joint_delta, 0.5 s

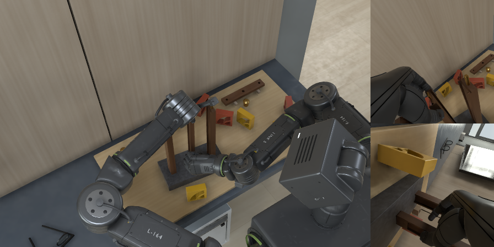R joints 75 22 -107 116 -6 -64 22, 501 60 101, 89 -12 -44, 14 99 0, 12, tips 12 22 105, 13 57 106, 6 36 63, -8 34 55, -18 33 50. L joints 109 40 -93 112 77 -66 75, 517 48 289, -4 -25 -97, -99 14 0, 13, tips 11 -21 104, 13 -55 105, 5 -38 53, -9 -36 47, -19 -35 43. Torso joints 653. Base. Camera -170 422 1304, 53 -27 -80, -52 -85 -5

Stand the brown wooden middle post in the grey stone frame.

R500500500500500500500499t500500500i500500500m500500500r500500500l500500500 L495501498503493503504487t502486496i502514495m500500500r500500500l500500500 B500500500
